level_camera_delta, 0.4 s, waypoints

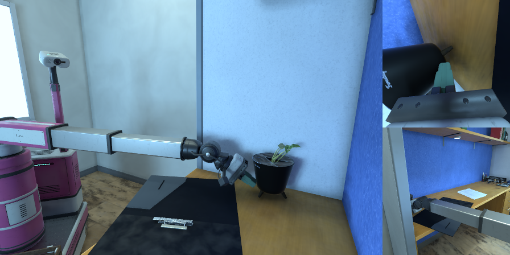R 215 337 653, 80 55 -25, -52 84 17, 0. Camera 1128, 0 20 98, 100 1 0

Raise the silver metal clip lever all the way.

R506500497500500500500
